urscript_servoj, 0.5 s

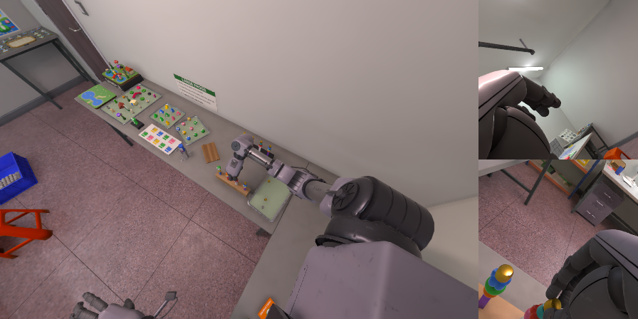R joints 9 26 84 62 -94 -90, 411 -348 164, 0 -1 -100, 0 100 -1, 8, tips 14 35 124, 21 59 125, 5 58 125, -11 40 61, -27 38 56. L joints -26 8 136 136 32 -134, 444 258 384, 75 26 -61, -59 -16 -79, 96, tips 15 12 123, 26 -105 124, 5 -106 125, -16 -106 122, -40 -102 103. Torso joints 666. Base. Camera 197 -55 983, 28 -42 -87, -83 -55 0
servoj([0.1539, 0.4501, 1.4604, 1.0842, -1.6493, -1.5769]) # right
rq_move(234) # right
set_thumb([0.014, 0.035, 0.124]) # right
set_index([0.021, 0.059, 0.125]) # right
set_middle([0.005, 0.058, 0.125]) # right
set_ring([-0.011, 0.040, 0.061]) # right
set_little([-0.027, 0.038, 0.056]) # right
servoj([-0.4479, 0.1461, 2.3762, 2.3731, 0.5502, -2.3370]) # left
rq_move(0) # left
set_thumb([0.015, 0.012, 0.123]) # left
set_index([0.026, -0.105, 0.124]) # left
set_middle([0.005, -0.106, 0.125]) # left
set_ring([-0.016, -0.106, 0.122]) # left
set_little([-0.040, -0.102, 0.103]) # left
set_torso([0.666])
set_base([0.000, 0.000, 0.0000])

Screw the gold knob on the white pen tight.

servoj([-0.1959, 0.4281, 1.8123, 0.6913, -1.0083, -0.4688]) # right
rq_move(255) # right
set_thumb([0.016, 0.048, 0.120]) # right
set_index([0.021, 0.052, 0.123]) # right
set_middle([0.005, 0.053, 0.122]) # right
set_ring([-0.011, 0.041, 0.057]) # right
set_little([-0.027, 0.038, 0.053]) # right
servoj([-0.4485, 0.1471, 2.3769, 2.3719, 0.5511, -2.3359]) # left
